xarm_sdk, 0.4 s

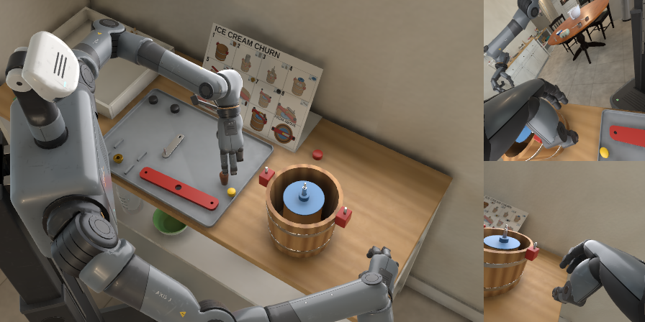R 694 -236 243, 5 49 -87, 68 62 38, 39, tips 17 19 124, 26 75 125, 6 75 124, -13 40 67. L 430 173 244, -1 0 -100, 8 100 -1, 56, tips 17 -11 124, 27 -83 125, 6 -83 125, -13 -40 67. Base. Camera 260 -834 1572, 13 59 -79, 97 -23 -2
right.set_servo_cartesian([693.7, -235.8, 242.7, 156.3, -17.8, 139.9])
right.set_gripper_position(346)
right.move_thumb(17.0, 19.1, 123.7)
right.move_index(26.1, 74.6, 124.6)
right.move_middle(5.6, 74.8, 124.3)
right.move_ring(-13.1, 40.4, 66.9)
left.set_servo_cartesian([429.9, 172.8, 243.8, -179.7, -0.7, 175.2])
left.set_gripper_position(498)
left.move_thumb(16.6, -10.5, 123.6)
left.move_index(26.9, -83.3, 124.7)
left.move_middle(5.6, -83.4, 124.7)
left.move_ring(-13.1, -40.3, 66.8)
base.move(0.0, 0.0, 0.0)

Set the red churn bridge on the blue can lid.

right.set_servo_cartesian([693.8, -235.7, 242.5, 156.3, -17.7, 139.9])
right.set_gripper_position(348)
right.move_thumb(17.1, 18.9, 123.7)
right.move_index(26.0, 74.7, 124.6)
right.move_middle(5.6, 74.9, 124.3)
right.move_ring(-13.1, 40.4, 67.4)
left.set_servo_cartesian([359.0, 220.9, 164.5, -179.8, -0.8, 156.1])
left.move_thumb(16.7, -10.3, 123.6)
left.move_index(27.1, -82.9, 124.8)
left.move_middle(5.6, -83.0, 124.7)
left.move_ring(-13.3, -40.3, 66.9)
base.move(-0.1, 0.0, 0.0)
